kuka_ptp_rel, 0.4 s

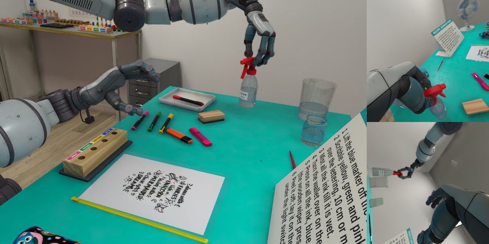R joints 59 15 -86 105 -79 -69 52, 608 210 179, 99 -10 -8, 13 64 76, 83, tips 21 6 153, 33 109 155, 9 110 155. L joints 81 44 -14 46 71 -87 -48, 839 606 219, -9 -13 -99, -84 55 0, 16, tips 21 -40 153, 33 -76 154, 9 -76 154. Torso joints 468. Base. Camera 961 -459 450, -30 85 -43, 93 35 4

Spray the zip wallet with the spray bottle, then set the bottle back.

R: GRIP(83.8)
L: PTP_REL {A1 -10.00, A2 3.33, A3 -0.53, A4 24.74, A5 -6.14, A6 3.89, A7 17.20}
L: GRIP(0.4)
L: SET_thumb({thumb_x 0.0, thumb_y -1.0, thumb_z -0.1})
